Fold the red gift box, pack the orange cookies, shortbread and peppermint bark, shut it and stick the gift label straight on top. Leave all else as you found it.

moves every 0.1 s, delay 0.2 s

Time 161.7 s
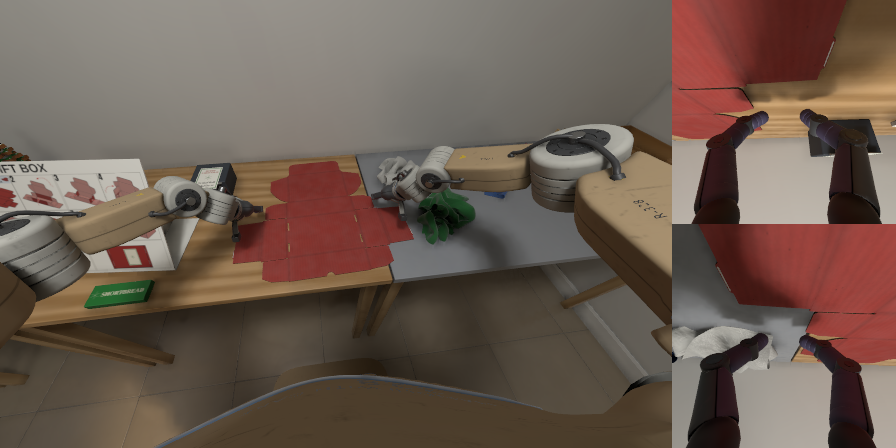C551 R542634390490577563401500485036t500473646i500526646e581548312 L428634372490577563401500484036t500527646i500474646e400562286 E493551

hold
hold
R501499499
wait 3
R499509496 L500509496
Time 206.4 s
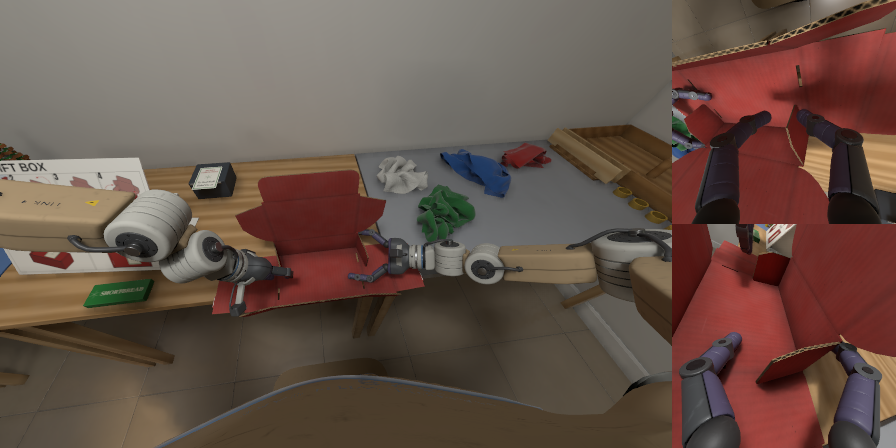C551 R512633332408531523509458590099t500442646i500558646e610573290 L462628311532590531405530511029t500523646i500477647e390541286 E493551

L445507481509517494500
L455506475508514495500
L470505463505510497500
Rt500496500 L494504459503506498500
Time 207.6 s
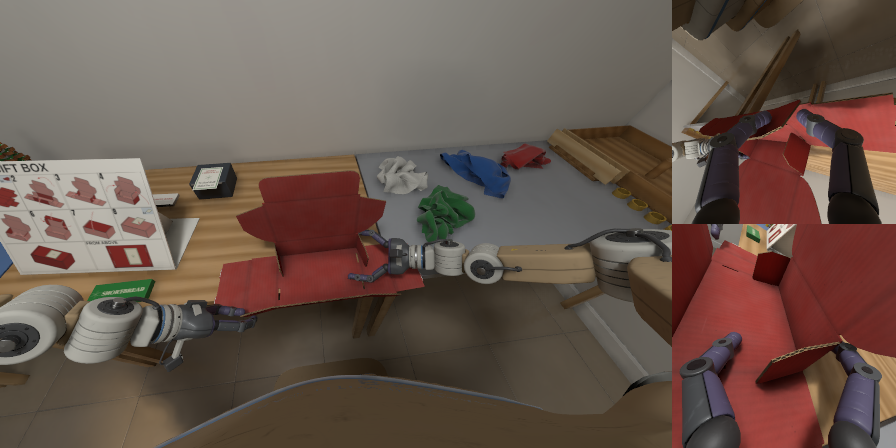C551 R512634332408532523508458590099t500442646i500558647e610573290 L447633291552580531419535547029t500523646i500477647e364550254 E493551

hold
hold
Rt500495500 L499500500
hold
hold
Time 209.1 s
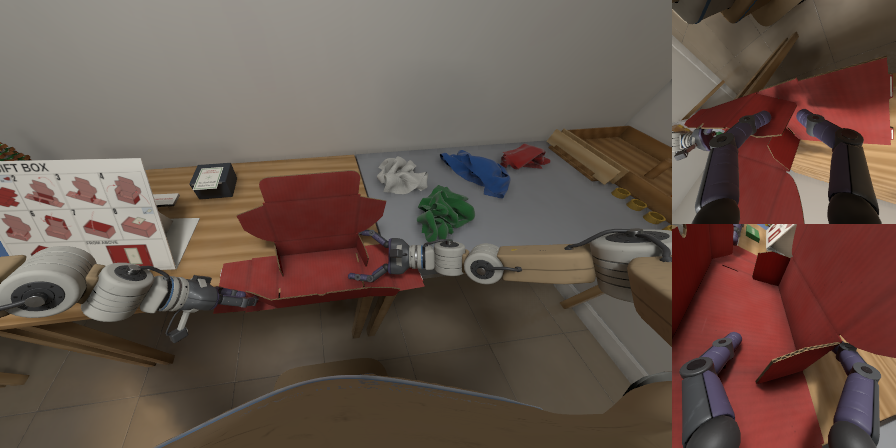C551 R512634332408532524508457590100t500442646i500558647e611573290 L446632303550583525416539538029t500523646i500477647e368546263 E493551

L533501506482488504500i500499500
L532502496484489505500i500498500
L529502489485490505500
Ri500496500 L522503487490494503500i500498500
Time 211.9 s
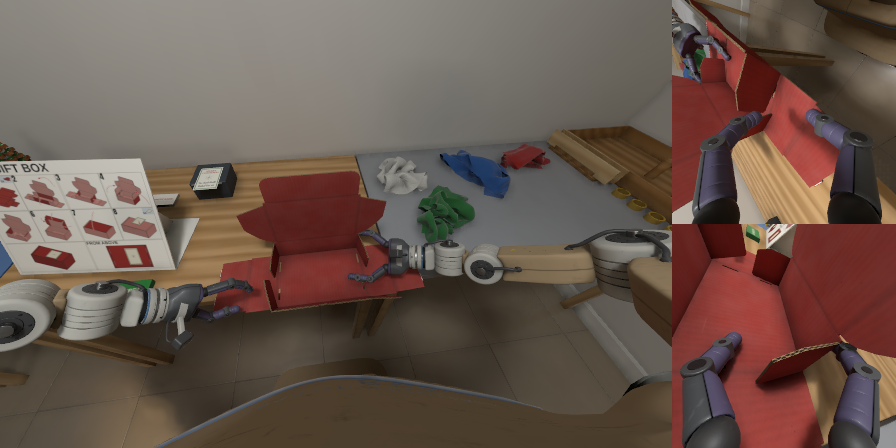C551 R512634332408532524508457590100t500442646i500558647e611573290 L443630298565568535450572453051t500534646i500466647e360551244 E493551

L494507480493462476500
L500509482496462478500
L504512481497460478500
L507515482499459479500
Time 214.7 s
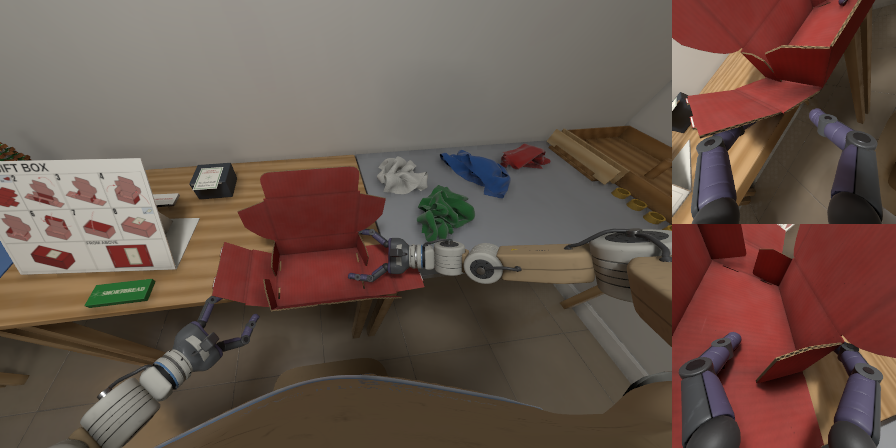C551 R512634333408532523508458590102t500441646i500560646e611573290 L445632296543545578560551438061t500538646i500461647e370581220 E493551

Ri500487502 L521481502493517501500i500501500
Rt500501500i500491501 L523484503496513502500i500502500
Rt500497500i500494501 L527491501505503502500i500502500
Rt500495500i500497501 L528496502513495501500e522541497
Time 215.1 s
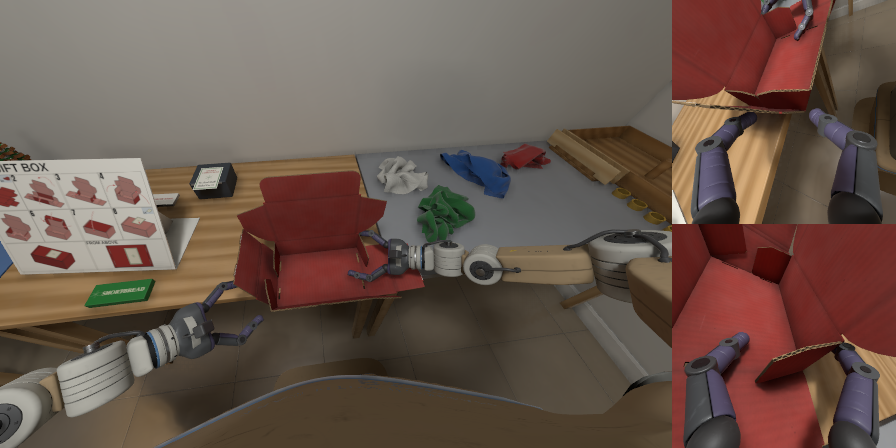C551 R512635332408532524508456590089t500451647i500556647e611573290 L454624295560554559538545419062t500538646i500460647e363568228 E493551

Rt500493500i500497500 L521499513510496503500i500502500e519532507
Ri500498500 L510498527503502506500
Rt500491499 L508497527497508511500i500502501
Rt500490500i500496501 L512497514493510515500
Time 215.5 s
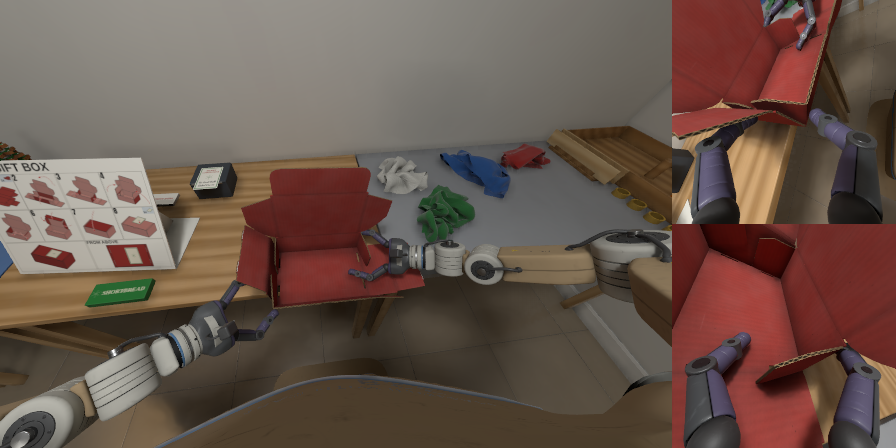C551 R513634333408532525509457590090t500453647i500560646e611573290 L461622299557549566538555426060t500538646i500462646e369578231 E493551

L515497505489510518500
Ri500495502 L516499502487510519500i500504502
Rt500487500 L515502505485509520500i500508502
L513505507484509518500t500503500i500509502
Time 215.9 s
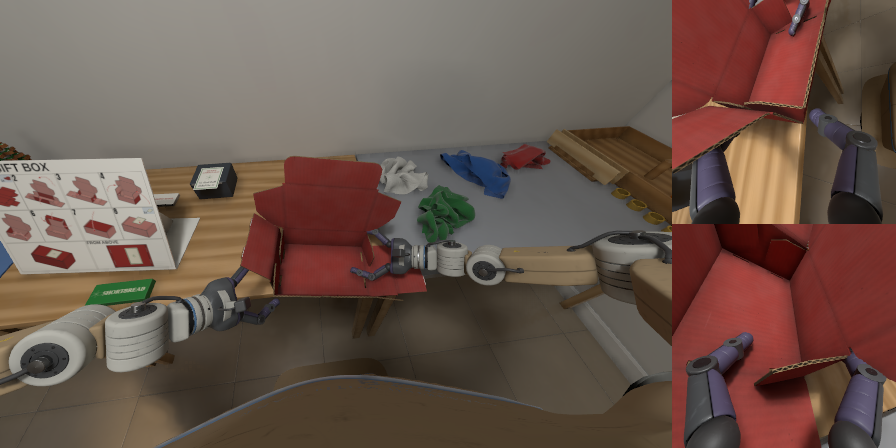C551 R515634333408531525510458590091t500456646i500564645e612573290 L463622304551566555521553418067t500539646i500455646e370573247 E493551

L509504504491514517500i500510502
L506506498501522516500i500511501
L505507494508528515500i500512501
L505508494510531515500i500513501
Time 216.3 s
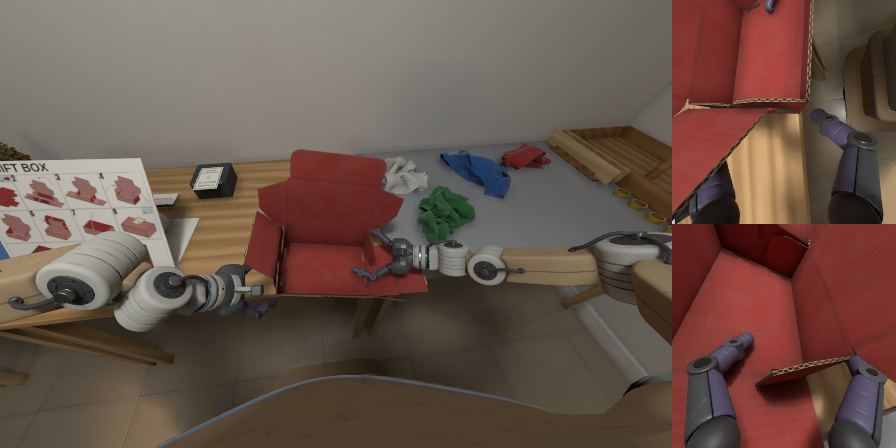C551 R515634333408531524511460591094t500456646i500566645e612573289 L462623305540581543503546411070t500541646i500454647e379564270 E493551

Ri500492502 L504506499509536519500e507493513
L502502506508542523500t500497499i500505500e512481524
L504497519506544525500t500497500i500495501
L509495529504541524500t500494500i500493500
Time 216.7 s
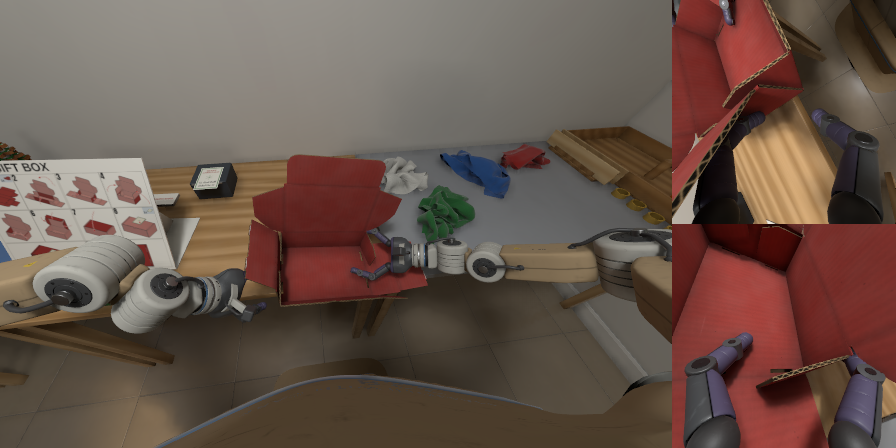C551 R514633333408532522508459591093t500455646i500565645e612572290 L460625304540582540459555427052t500541646i500472646e378563269 E493551

L516495534504541523500i500489500
L522497534504542523500t500495500
L523502524502533520500i500476504
L524508512500518516500t500495500i500468507e550485532
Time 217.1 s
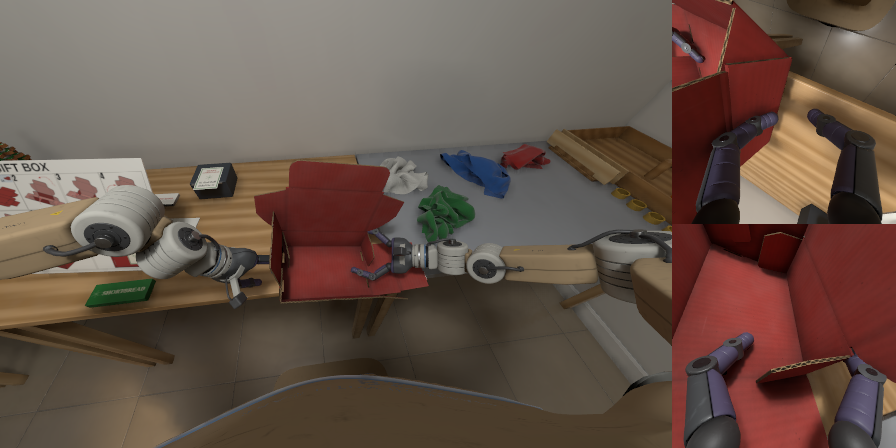C551 R515634333408531523509460591093t500456646i500565645e612573290 L459625314533591526414540470028t500536646i500491641e384555279 E493551

L523513503498506515500i500460507e553484530
L521514502497500516500t500494500i500457507e555483528
Rt500490499i500489503 L510515501496497518500i500463502e557483524
Rt500489499i500489503 L508516499496497517500i500472504e555487519
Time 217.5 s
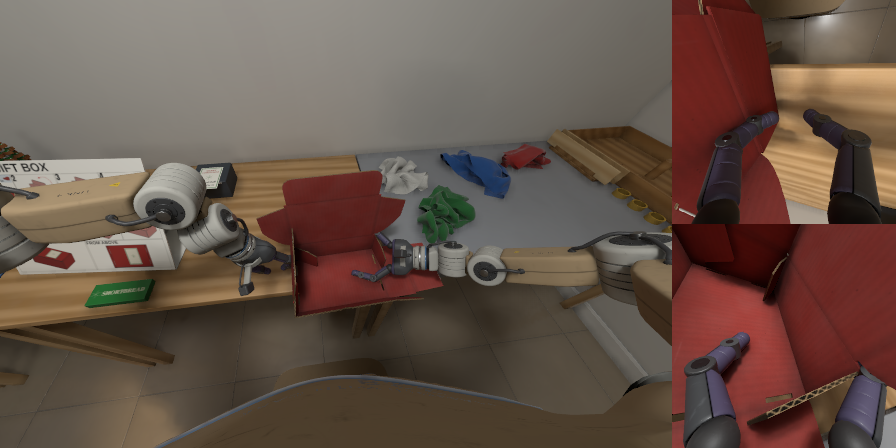C551 R515635333408531525510459591100t500451647i500567644e612573289 L463628318520596520403522492027t500531646i500486644e397549289 E493551

Rt500487499i500488503 L507516499497497516500t500496500i500477504e553491515
Rt500486499i500487504 L508516498497497515500i500484504e553493512
Rt500485499i500486504 L508515498498498513500t500495500i500491503e550494510
Rt500484499i500487504 L506516498498499511500t500496499i500499501e540498507
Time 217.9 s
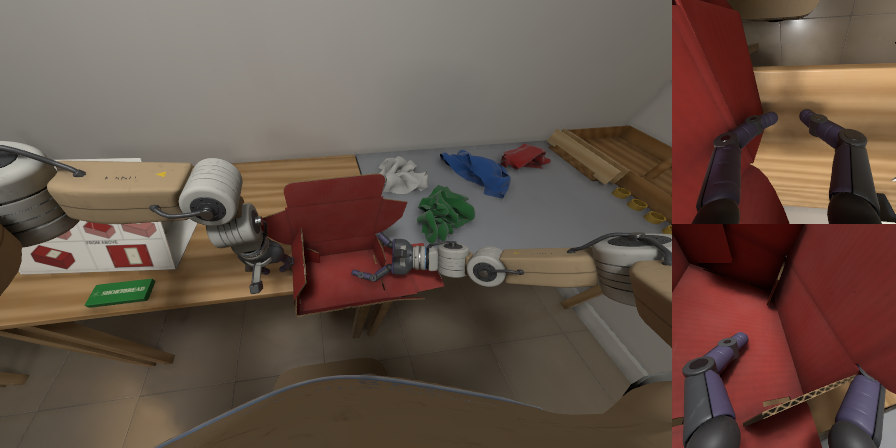C551 R515635333408530525511458590098t500449646i500564644e611574289 L461630319504598518401506488023t500526646i500486645e410543295 E493551

Rt500483498i500486504 L504515498498499507500t500488497i500508497
Rt500482498 L502515498499500502500t500483494i500516492
Rt500482497i500488503 L500513498500501499500t500479492i500521489
Rt500481497 L498511497500501496500t500481491i500520488
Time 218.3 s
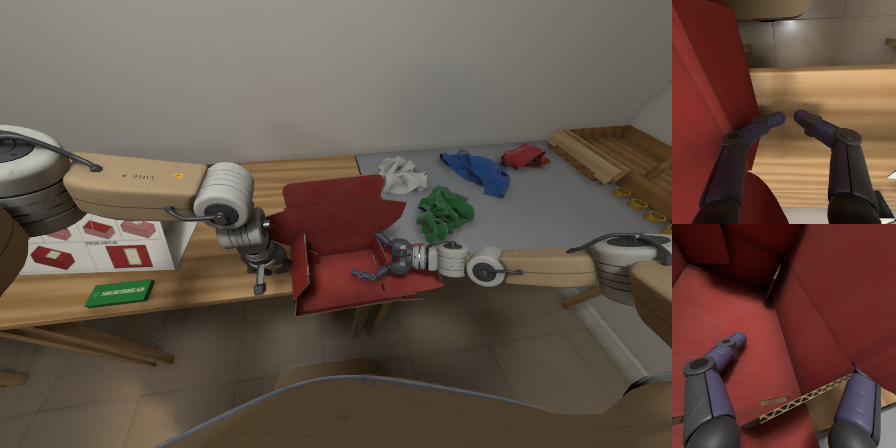C551 R515635334408530526512458590096t500447647i500559646e611574289 L460632319500599517401502487003t500517644i500497642e414539296 E493551

Rt500481496 L499504498501501494500t500487495i500510495
Rt500481496 L499500499501501494500t500494498i500501500
Rt500481495i500494501 L499499500501501491500t500500501i500493504
Ri500496501 L499498500501502487500t500502501i500491504
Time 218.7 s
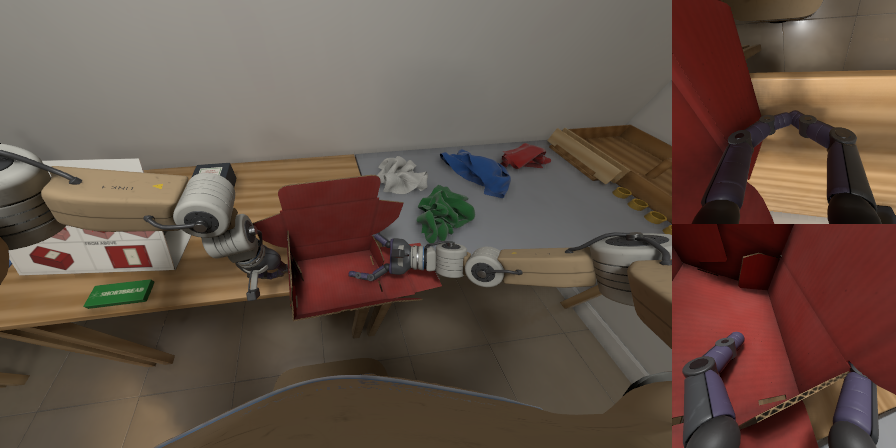C551 R513634333408529526511458590093t500444647i500554648e611574288 L459635317510598518401511489000t500513644i500502641e407542294 E493551

Rt500481495i500498500 L498498499502502485500
Rt500482496i500499500 L498499499503502486500t500498499i500498500
Ri500501500 L498499499502501490500t500488495i500515492
Ri500501500 Lt500479489i500527482
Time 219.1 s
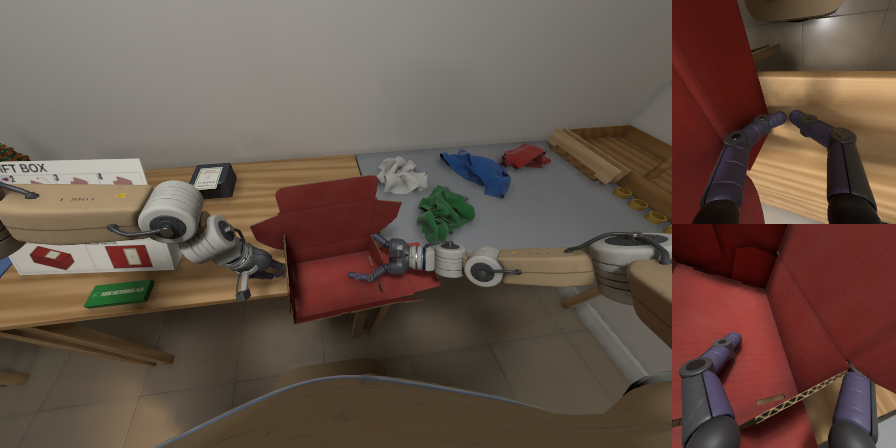C551 R512634333408530526511457590094t500442646i500552648e610574289 L459635317527594519405529493003t500514645i500495644e395545288 E493551

Ri500502500 Lt500481490i500526483
Ri500502500 Lt500488494i500516490
Lt500495497i500507496
Ri500501500 Lt500502500i500497501
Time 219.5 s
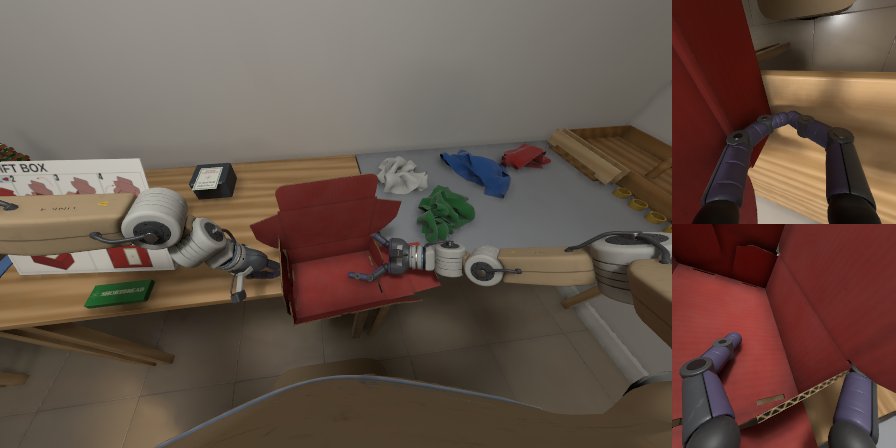C551 R512634333408530525511457590097t500442646i500555648e611573289 L459635318533592520406535494000t500510643i500500642e390547285 E493551

Ri500501499 Lt500505501i500493503
hold
Ri500501499 Lt500501501i500498501
Rt500482496 Lt500489495i500514492
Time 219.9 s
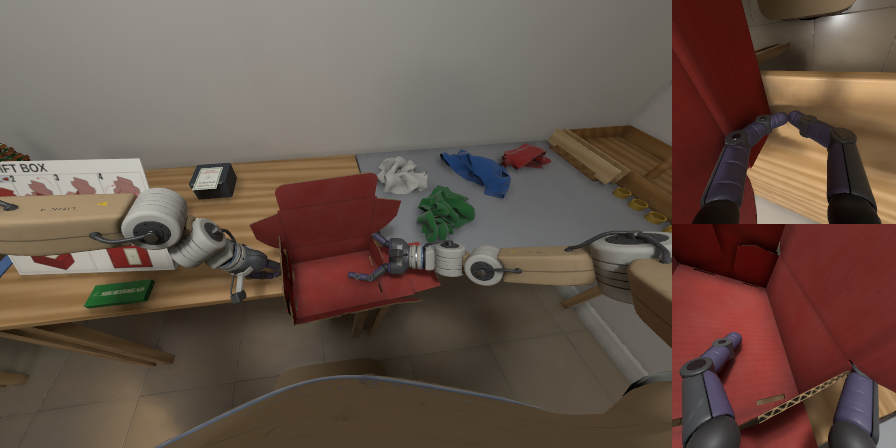C551 R512634333408530525510457590099t500442646i500557647e611573289 L459635317533592520406535494001t500514644i500496644e390547285 E493551

Lt500479490i500527482
Lt500479489i500527481
Lt500487493i500518488
Lt500494497i500509495
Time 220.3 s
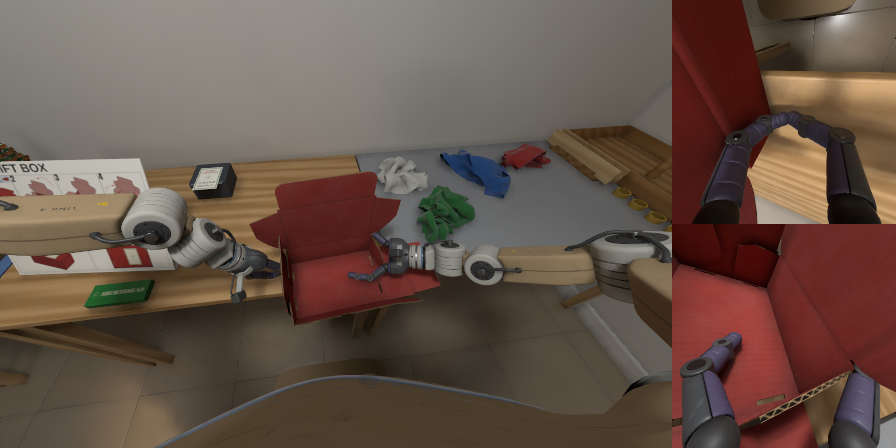C551 R512634333408531525510457590099t500442646i500558646e611573289 L459635317533592520406535494000t500510643i500499642e390547285 E493551

Lt500501500i500501500
Lt500506502i500492503
Li500492503
Rt500481495
Lt500493497i500508496
Ri500500501 L500499498t500482491i500523486
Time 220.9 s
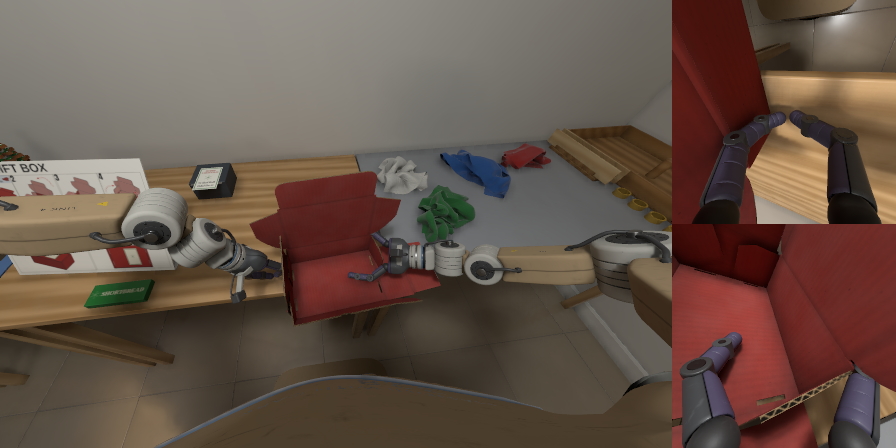C551 R512634333408531524510457590100t500442646i500558646e611573289 L459635317533592520406535494005t500515644i500494644e390547285 E493551

Lt500477488i500530480
Rt500481496 Lt500485492i500521486
Lt500492496i500512493
Lt500499499i500503499
Lt500505502i500493503
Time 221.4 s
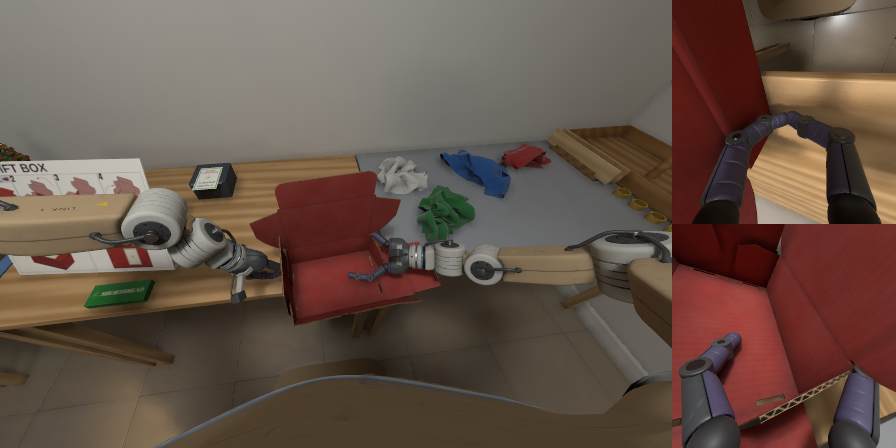C551 R512634333408530525510457590101t500441646i500559647e611573289 L459635317533592520406535494000t500510642i500499641e390547285 E493551

Ri500498500 Lt500506502i500492504
hold
Lt500495498i500506497
Rt500482495 Lt500483493i500522487
Lt500477488i500530479
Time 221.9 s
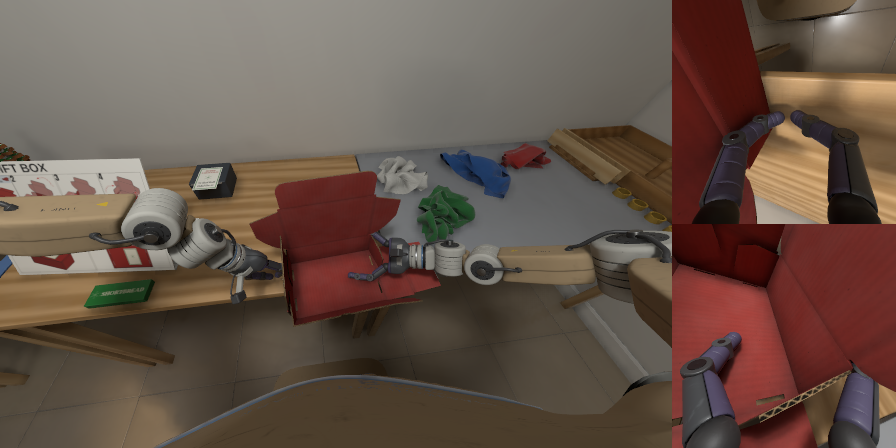C551 R512634333408531525510457590100t500441646i500558647e611573289 L459635317533592520406535494006t500516644i500493645e390547285 E493551

Lt500483491i500523484
Lt500490495i500514491
Lt500497498i500505497
Ri500499500 Lt500504501i500496502
Rt500483496 Lt500507502i500492504
hold
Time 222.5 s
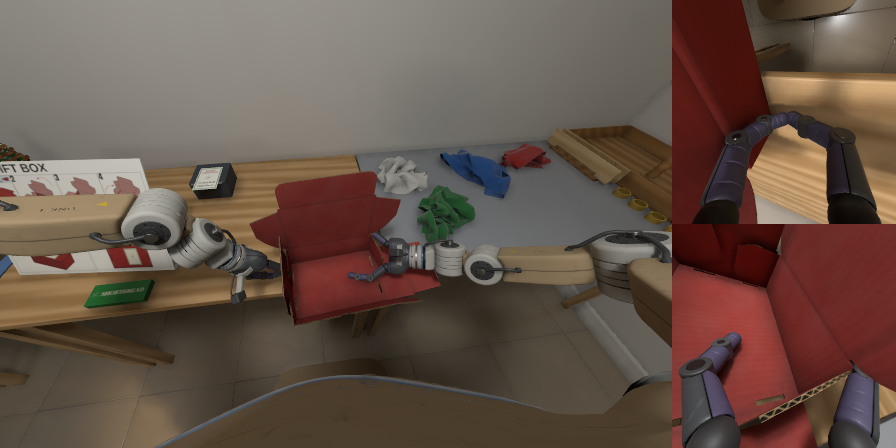C551 R512634333408530525510457590100t500441646i500558647e611573289 L459635317533592520406535494000t500511642i500499642e390547285 E493551

Lt500497499i500503498
Lt500484493i500520488
Rt500484496 Lt500476488i500530479
Ri500500499 Lt500482491i500524484
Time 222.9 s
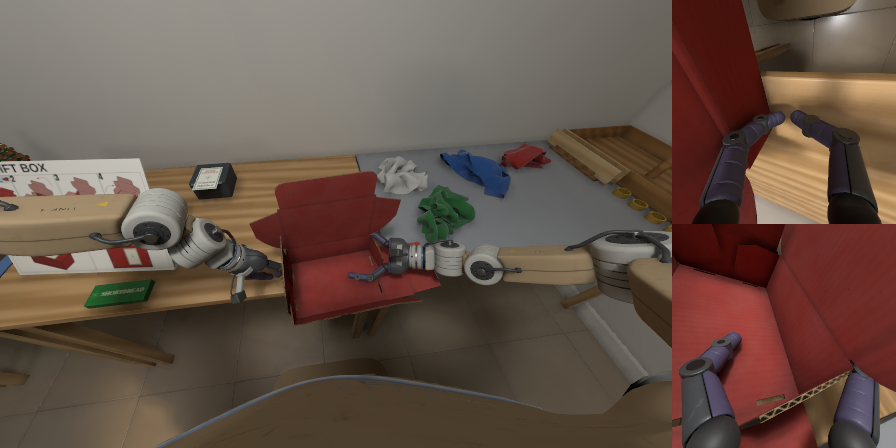C551 R512634333408531525510457590100t500441646i500558647e611573289 L459635317533592520406535494001t500514643i500496643e390547285 E493551

Lt500489495i500515491
Lt500496498i500506497
Lt500503501i500497502
Ri500500501 Lt500507502i500491504
hold
Rt500484497i500500501 Lt500498499i500501499
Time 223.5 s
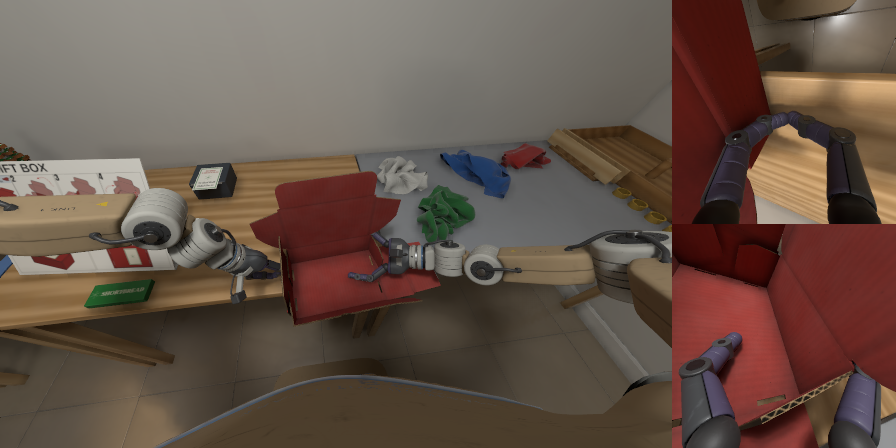C551 R512634333408531524510457590099t500442646i500558646e611573289 L459635317533592520406535494000t500511643i500499642e390547285 E493551

Lt500485494i500519489
Lt500476488i500531479
Lt500481490i500525483
Lt500489494i500516490
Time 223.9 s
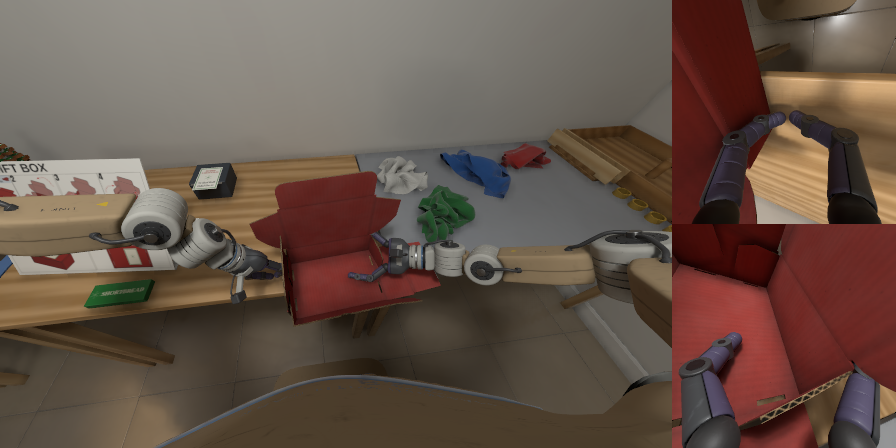C551 R512634333408531525510457590100t500442646i500559646e611573289 L459635317533592520407535494000t500511643i500498642e390547285 E493551

Lt500495498i500507497
Ri500498501 Lt500502500i500498501
Lt500507502i500491504
hold
Rt500485497 Lt500503502i500494503
Lt500490497i500512494
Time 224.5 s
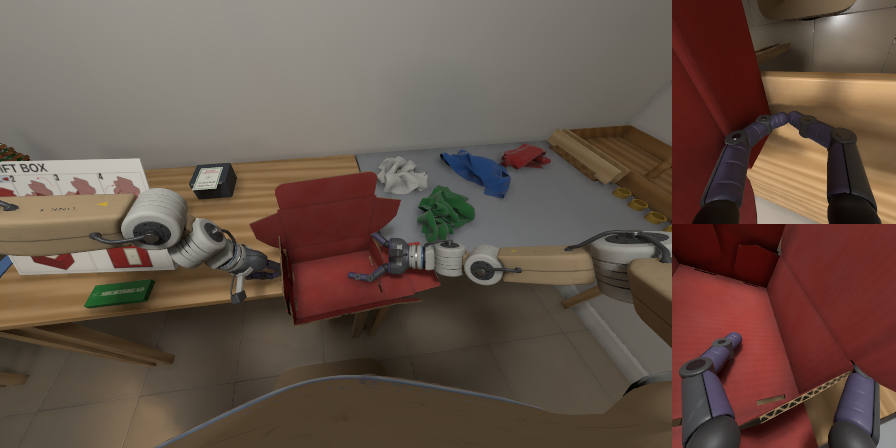C551 R512634333408531525510457590101t500442646i500559647e611573289 L459635317533592520406535494000t500513643i500497643e390547285 E493551

Ri500497500 Lt500479490i500527483
Lt500477488i500530479
Lt500485492i500521486
Lt500492496i500512493
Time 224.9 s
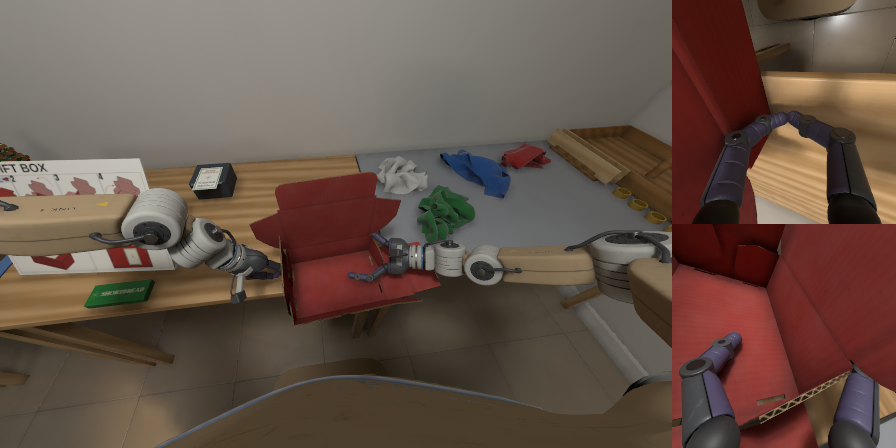C551 R512634333408530525510457590100t500442646i500558647e611573289 L459635317533592520407535494000t500510643i500499642e390547285 E493551

Rt500486497i500499500 Lt500499499i500503499
Lt500505502i500493503
Lt500506502i500492504
Li500493503
Ri500500501 Lt500496498i500505497
Lt500484493i500521488
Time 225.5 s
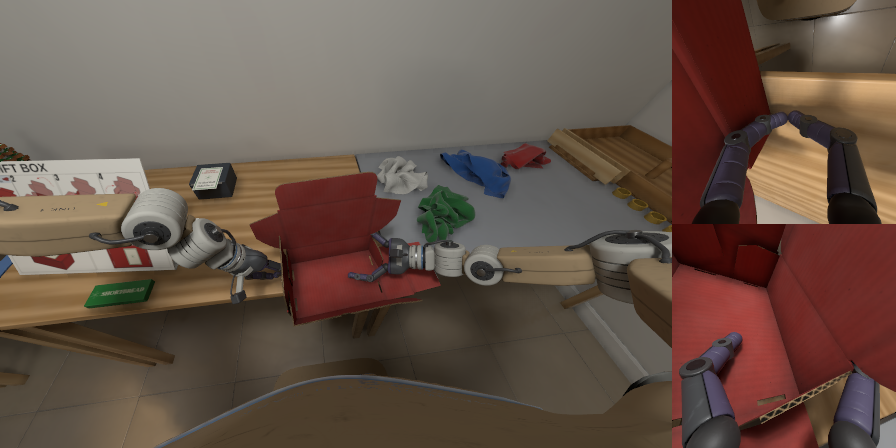C551 R512634332408531525510457590098t500442646i500557646e611573289 L459635317533592520406535494002t500514644i500495644e390547285 E493551

Lt500476488i500530479
Lt500481490i500524483
Ri500498500 Lt500488494i500516490
Lt500495497i500508495
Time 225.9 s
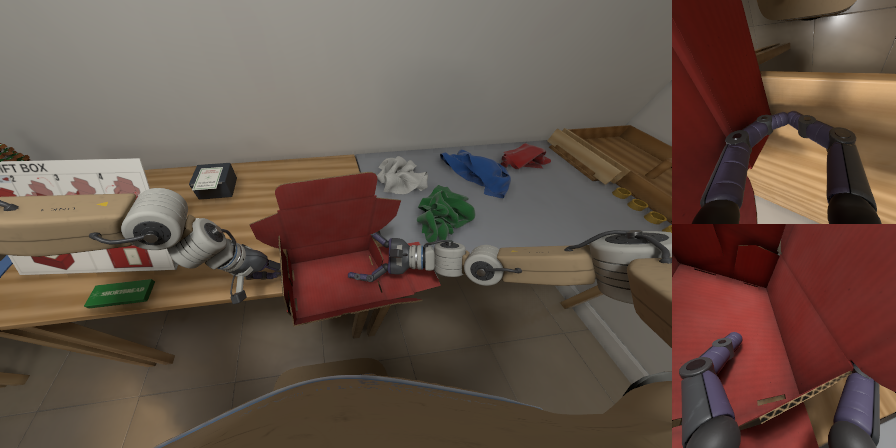C551 R512634333408531525510457590100t500442646i500559647e611573289 L459635317533592520407535494000t500510642i500499641e390547285 E493551

Lt500502500i500499500
Ri500498500 Lt500507502i500491504
hold
Lt500501500i500497501
Lt500488495i500515491
Lt500478489i500529481
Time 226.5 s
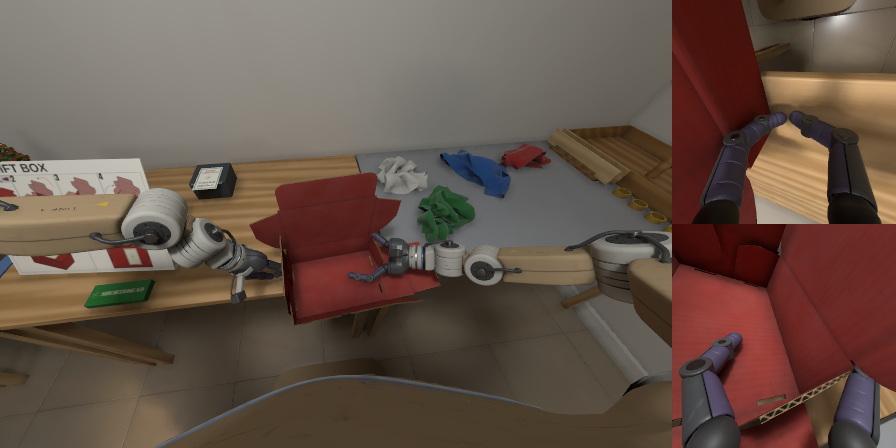C551 R512634332408531525510457590099t500442646i500558646e611573289 L459635317533592520406535494005t500515644i500494644e390547285 E493551

Lt500479490i500527482
Lt500487494i500517490
Lt500494498i500508496
Ri500500501 Lt500501500i500500501
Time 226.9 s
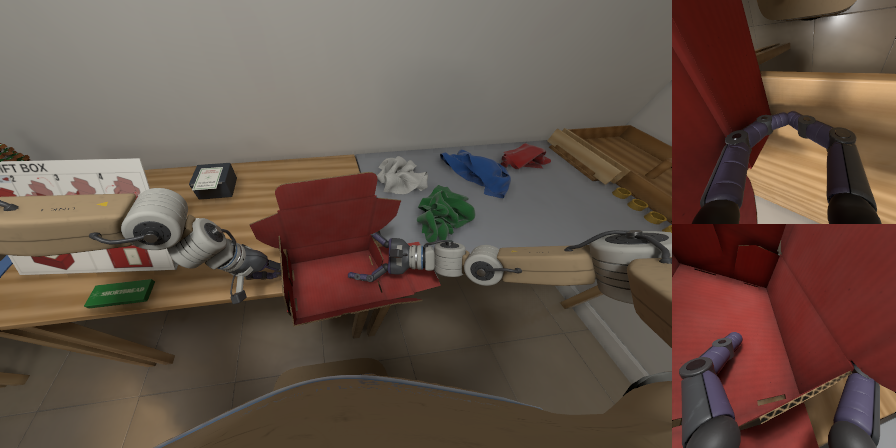C551 R512634332408531525510457590098t500442646i500557646e611573289 L459635317533592520407535494000t500510642i500499641e390547285 E493551

Lt500507502i500492504
hold
hold
Ri500498500 Lt500493497i500508495
Lt500482492i500523486
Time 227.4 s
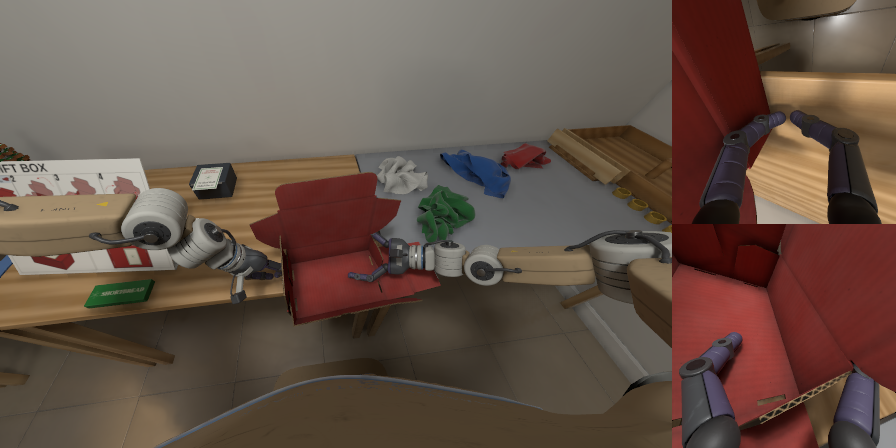C551 R512634332408531525510457590100t500442646i500559647e611573289 L459635317533592520406535494005t500516644i500494645e390547285 E493551

Lt500477488i500530479
Ri500498500 Lt500483491i500523484
Lt500489495i500515491
Lt500496498i500506497
Rt500485498 Lt500503501i500497502
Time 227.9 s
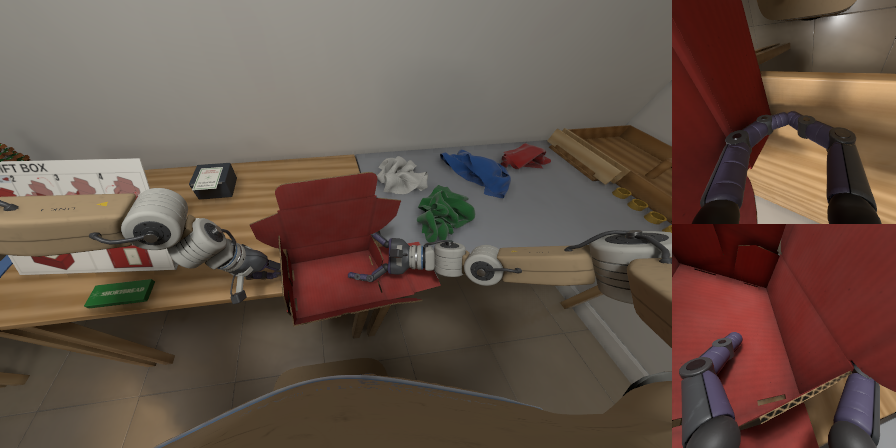C551 R512634332408531525510457590099t500442646i500558646e611573289 L459635317533592520406535494000t500510642i500499641e390547285 E493551

Lt500507502i500491504
hold
Rt500485497 Lt500499500i500499500
Lt500486494i500517490
Ri500500501 Lt500476489i500530480
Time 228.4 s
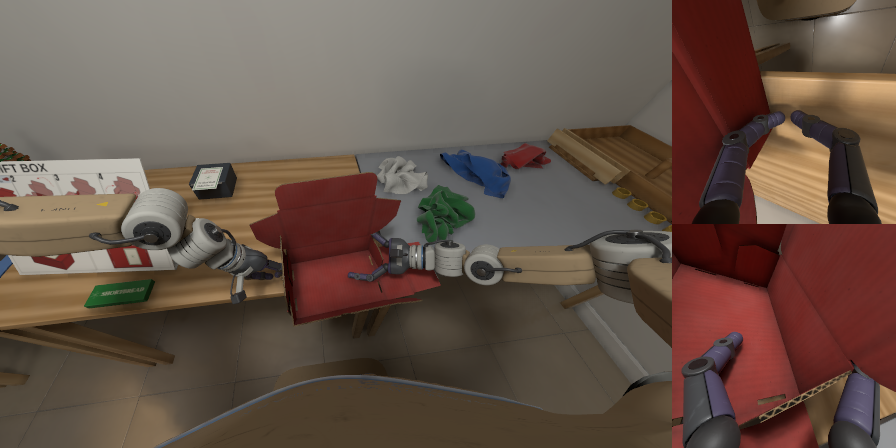C551 R512634332408531524510457590098t500443647i500557646e611573289 L459635317533592520406535494007t500516644i500493645e390547285 E493551

Rt500484496
Lt500488494i500517490
Lt500495498i500508496
Lt500502501i500499501
Ri500498500 Lt500507502i500492503
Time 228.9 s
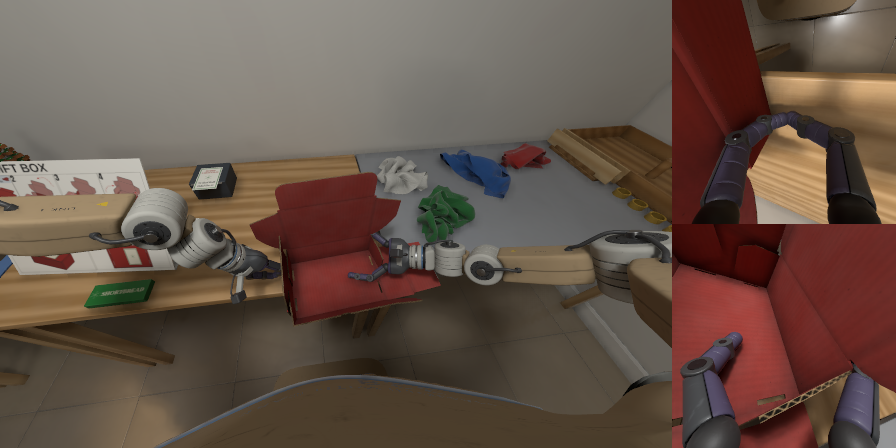C551 R512634333408531525510457590100t500442646i500559647e611573289 L459635317533592520406535494000t500510642i500499642e390547285 E493551

Li500492503
hold
Ri500498500 Lt500492497i500510495
Lt500481491i500525485
Lt500477489i500530480
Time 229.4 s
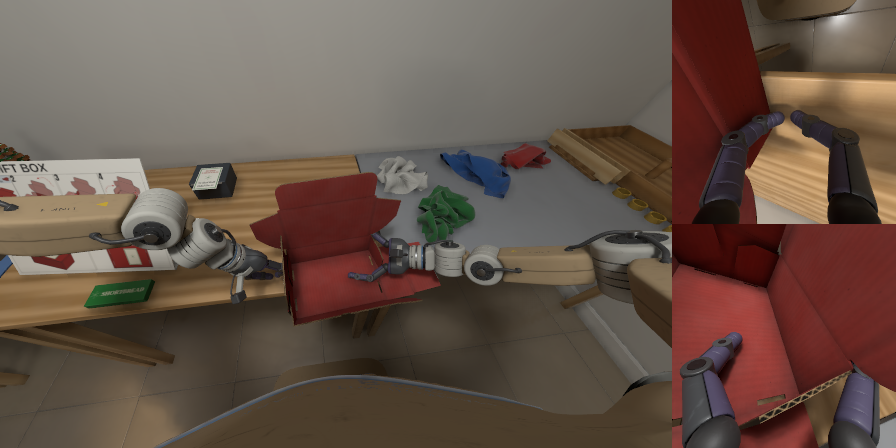C551 R512634332408531525510457590099t500442646i500558647e611573289 L459635317533592520406535494007t500516644i500492644e390547285 E493551

Lt500485492i500521486
Lt500491496i500512493
Ri500499500 Lt500498499i500503499
Ri500500501 Lt500505502i500494503
Ri500501500 Lt500507502i500492504
hold
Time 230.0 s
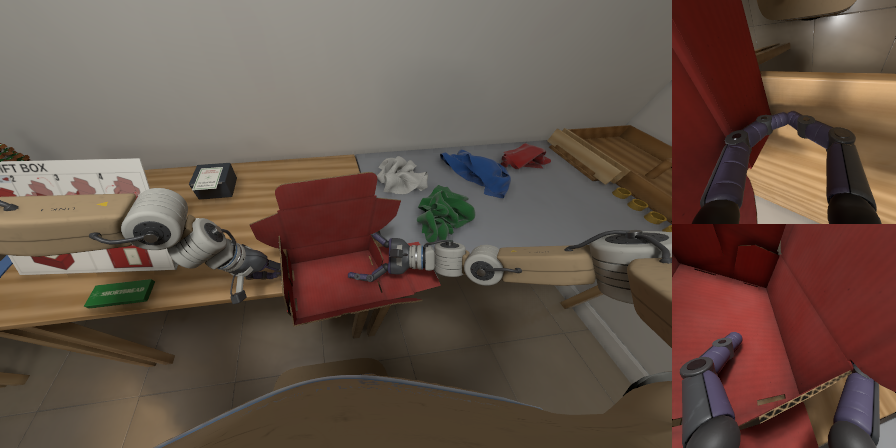C551 R512634332408531525510457590098t500442646i500557647e611573289 L459635317533592520406535494000t500510642i500499642e390547285 E493551

Ri500499500 Lt500493497i500508496
Lt500481491i500524485
Rt500484496 Lt500477488i500530479
Lt500484492i500522485
